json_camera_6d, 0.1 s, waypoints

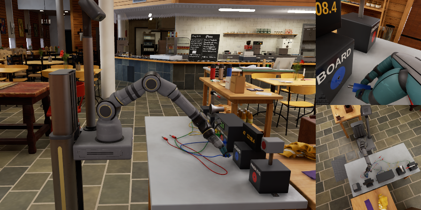R 334 242 1323, 56 80 23, 6 23 -97, 3, tips 13 28 104, 14 48 105, 5 38 53. Base. Camera 588, 2 -97 -23
{"arm": {"position": [0.334, 0.242, 1.323], "rotation": [0.827, -0.556, -0.076, 0.065, 0.230, -0.971], "gripper": 0.003, "thumb": [0.013, 0.028, 0.104], "index": [0.014, 0.048, 0.105], "middle": [0.005, 0.038, 0.053]}, "base": [0.000, 0.000, 0.000]}

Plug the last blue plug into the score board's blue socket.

{"arm": {"position": [0.338, 0.244, 1.323], "rotation": [0.827, -0.556, -0.077, 0.066, 0.232, -0.970], "gripper": 0.000, "thumb": [0.015, 0.045, 0.098], "index": [0.016, 0.032, 0.098], "middle": [0.005, 0.037, 0.053]}, "base": [0.000, 0.001, 0.000]}
